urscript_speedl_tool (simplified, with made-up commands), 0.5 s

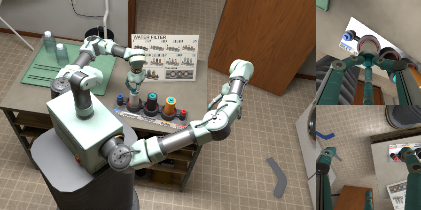R 416 1000 826, 0 100 0, -68 0 74, 142, tips 0 -82 147, 71 41 147, -71 41 147. L -18 1159 1039, -2 100 0, 66 1 76, 20, tips 0 18 146, 16 -9 146, -15 -9 147. Base. Camera 1321, 7 78 63, 100 -9 0

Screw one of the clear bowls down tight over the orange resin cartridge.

right: speedl(in_tool([0.000, 0.000, 0.000, 0.00, 0.00, 0.00]), a=5)
right: rq_move(0)
right: set_thumb([0.000, 0.000, 0.000])
right: set_index([0.000, 0.000, 0.000])
right: set_middle([0.000, 0.000, 0.000])
left: speedl(in_tool([0.000, 0.000, -0.037, 0.00, 0.00, 0.00]), a=5)
left: rq_move(213)
left: set_thumb([0.000, 0.000, 0.000])
left: set_index([0.000, 0.000, 0.000])
left: set_middle([0.000, 0.000, 0.000])
set_base([0.000, 0.000, 0.000])
